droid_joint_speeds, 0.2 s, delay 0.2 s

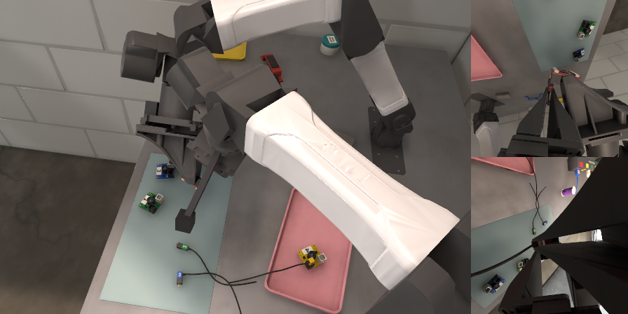R joints 18 36 66 58 45 27, 449 -33 143, 2 75 -66, 1 66 75, 37. L joints 42 33 56 65 71 -68, 420 -49 153, 8 -51 -85, 90 -33 28, 8. Camera 343 302 661, 7 -59 -80, -99 -14 2

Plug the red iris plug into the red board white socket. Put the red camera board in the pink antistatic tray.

[0.00, 0.00, 0.00, 0.00, 0.00, 0.00, 0.64, 0.00, -0.01, 0.03, -0.02, 0.00, -0.03, 1.00]
